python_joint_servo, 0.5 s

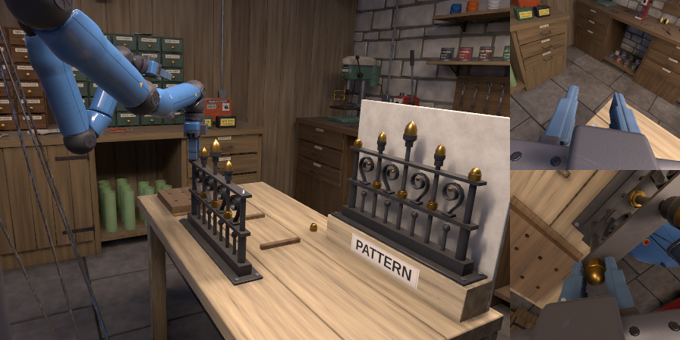R joints -45 51 46 0 -97 79, 525 225 262, 0 0 -100, -56 -83 0, 25. L joints 34 9 141 -1 -77 0, 493 496 524, 79 54 -29, 57 -82 0, 40. Torso joints 780. Base. Camera 76 -1082 573, 45 85 -25, 89 -46 3
right.servo_j([-0.783, 0.893, 0.797, -0.002, -1.688, 1.381])
right.gripper.move(0.025)
left.servo_j([0.591, 0.163, 2.459, -0.012, -1.344, 0.006])
left.gripper.move(0.040)
torso.move(0.780)
base.move(0.000, 0.000, 0.000)

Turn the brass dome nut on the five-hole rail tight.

right.servo_j([-0.783, 0.892, 0.795, -0.002, -1.689, 2.428])
right.gripper.move(0.019)
